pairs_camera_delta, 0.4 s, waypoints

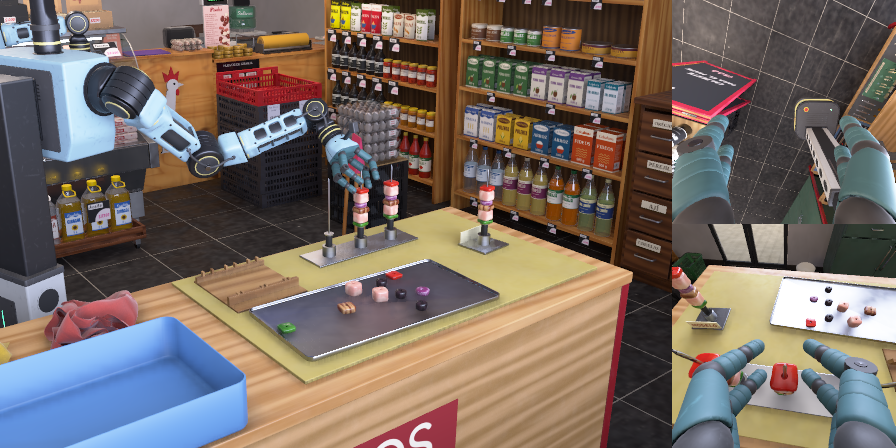R 68 -104 1934, 54 79 -29, -71 24 -66, 39, tips 19 -28 131, 19 28 131, -19 27 131, -19 -27 131. L -755 -379 2353, 0 94 34, 84 19 -52, 112, tips 19 66 131, 19 -66 131, -19 -66 131, -19 66 131. Base. Camera 751, 0 -94 -34

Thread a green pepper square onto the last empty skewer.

R: position x=-2 y=-50 z=-38 rotation rx=+0.0 ry=-3.0 rz=-1.1 grip=+1 thumb thumb_x=+0 thumb_y=+0 thumb_z=+0 index index_x=+0 index_y=+0 index_z=+0 middle middle_x=+0 middle_y=+0 middle_z=+0 ring ring_x=+0 ring_y=+0 ring_z=+0 | L: position x=+0 y=+0 z=+0
